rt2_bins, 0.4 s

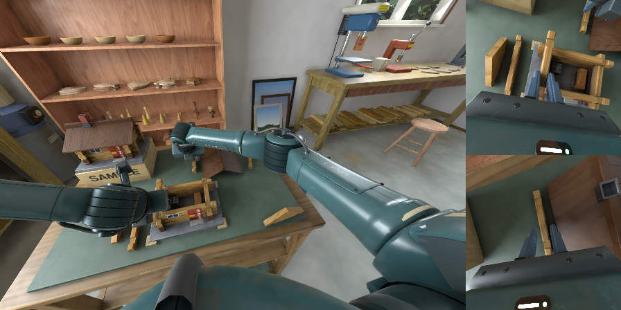R 642 20 56, 47 -4 -88, -7 -100 1, 27. L 410 131 107, 57 1 -82, 0 -100 -1, 14. Base. Camera 112 -21 500, 74 -19 -64, -25 -97 0

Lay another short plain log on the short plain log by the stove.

0 128 128 121 128 128 128 192 129 127 126 126 128 128 233 128 128 128
